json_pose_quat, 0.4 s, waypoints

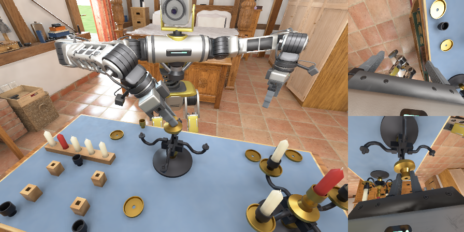R 508 -75 200, 0 57 -82, -100 -1 0, 22. L 370 340 166, 0 0 -100, 66 -75 0, 110. Base. Camera 889 -120 488, -80 10 -59, 12 99 1
{"right": {"position": [0.508, -0.075, 0.200], "rotation": [0.212, -0.676, 0.672, 0.212], "gripper": 0.022}, "left": {"position": [0.370, 0.340, 0.166], "rotation": [0.001, -0.936, -0.351, -0.001], "gripper": 0.110}, "base": [0.000, 0.000, 0.000]}

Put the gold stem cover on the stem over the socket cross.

{"right": {"position": [0.508, -0.075, 0.189], "rotation": [0.208, -0.676, 0.674, 0.213], "gripper": 0.000}}
